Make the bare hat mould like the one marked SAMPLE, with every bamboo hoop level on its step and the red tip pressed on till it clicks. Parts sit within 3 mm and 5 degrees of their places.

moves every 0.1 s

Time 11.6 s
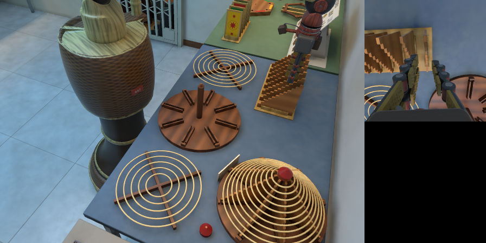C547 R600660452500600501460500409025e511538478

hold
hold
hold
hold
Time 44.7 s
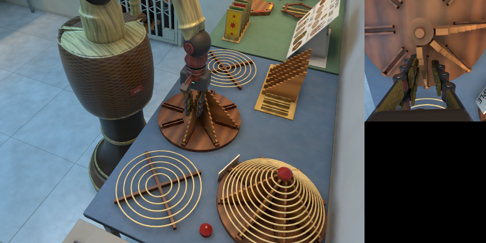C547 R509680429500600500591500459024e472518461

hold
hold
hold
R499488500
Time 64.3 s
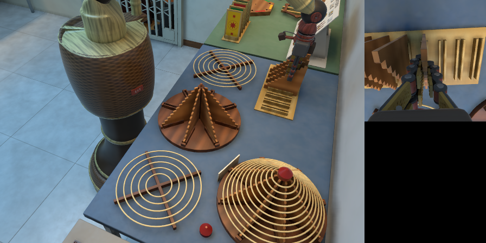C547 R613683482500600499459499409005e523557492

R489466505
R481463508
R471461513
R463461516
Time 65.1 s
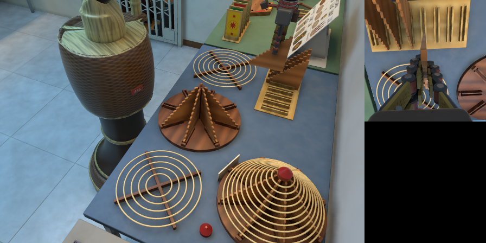C547 R591655490501600499459499409005e503526497

R467488489
R458495484
R450498481500500500500
R446498480
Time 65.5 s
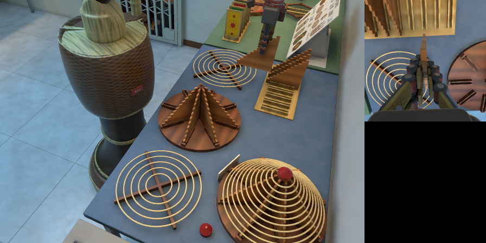C547 R576653484501600499459500409005e492517495

R445498480
R446498480
R446498480
R446498479
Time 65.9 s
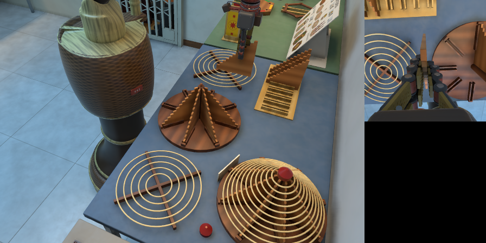C547 R553652476501600499460500409005e479509491

R445499479
R446499479
R446498479
R446498479
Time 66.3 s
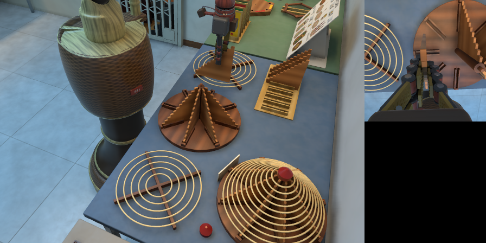C547 R531653467501600500460500409005e465503489

R445498479
R446499479
R446498479
R448499480
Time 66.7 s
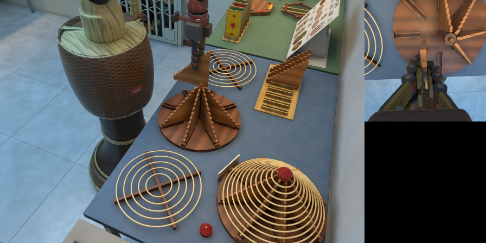C547 R509652459501600500459500409005e452499487

R455498483
R466500486
R481507491
R494517495
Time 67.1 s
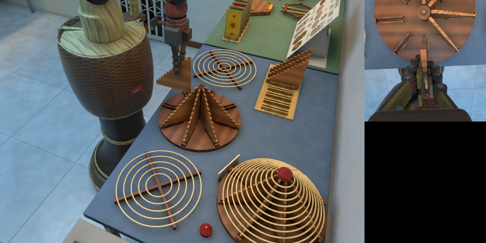C547 R494654453501600500459500409005e446498486

R503529496499500500500
R507537495
R506534496
R504525497
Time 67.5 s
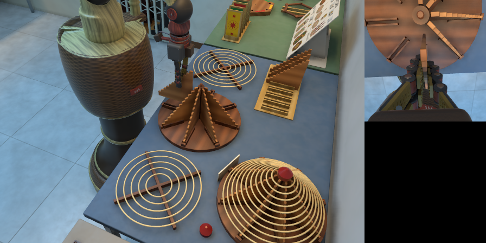C547 R497668452500600499460499409005e457505479

R501512499
R499503500
hold
hold
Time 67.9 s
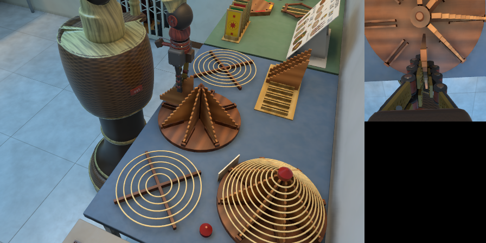C547 R497671451501600499460499409005e460507477

hold
hold
hold
R500499500
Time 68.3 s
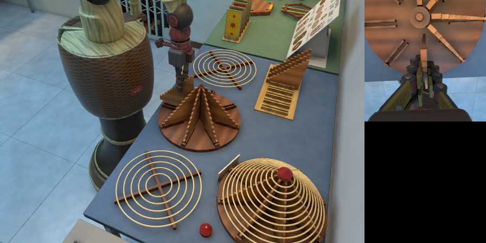C547 R497671451501600499460499409005e460507477

hold
hold
hold
R503501498
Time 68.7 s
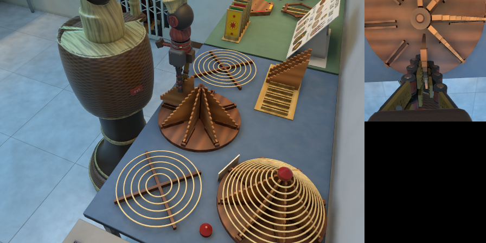C547 R498672451501600499460499409005e460507477

R507505497500499501500
R508509497
R505510498
R501510500
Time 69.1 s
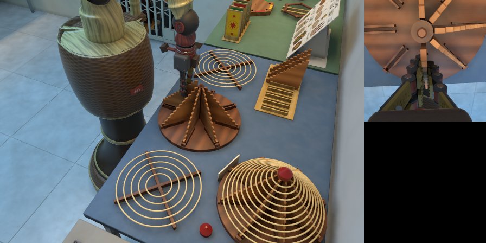C547 R501676450499600499460499408005e465510474

R499510500
R498510500
R498510499
hold
